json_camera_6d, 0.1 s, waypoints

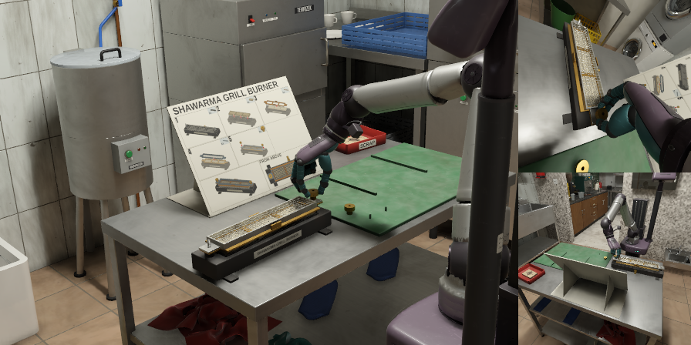R 129 43 1707, 5 93 36, -99 8 -7, 18, tips 14 29 124, 24 61 125, 6 62 125, -10 40 60, -21 40 54. Base. Camera 751, -5 -93 -36
{"arm": {"position": [0.129, 0.043, 1.707], "rotation": [0.097, 0.350, -0.932, -0.994, 0.085, -0.071], "gripper": 0.018, "thumb": [0.014, 0.029, 0.124], "index": [0.024, 0.061, 0.125], "middle": [0.006, 0.062, 0.125], "ring": [-0.010, 0.040, 0.060], "little": [-0.021, 0.040, 0.054]}, "base": [0.000, 0.000, 0.000]}

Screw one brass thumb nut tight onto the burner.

{"arm": {"position": [0.130, 0.043, 1.709], "rotation": [-0.513, 0.331, -0.792, -0.857, -0.147, 0.494], "gripper": 0.004, "thumb": [0.016, 0.041, 0.120], "index": [0.023, 0.056, 0.123], "middle": [0.006, 0.056, 0.122], "ring": [-0.010, 0.040, 0.059], "little": [-0.021, 0.040, 0.053]}, "base": [0.000, 0.000, 0.000]}
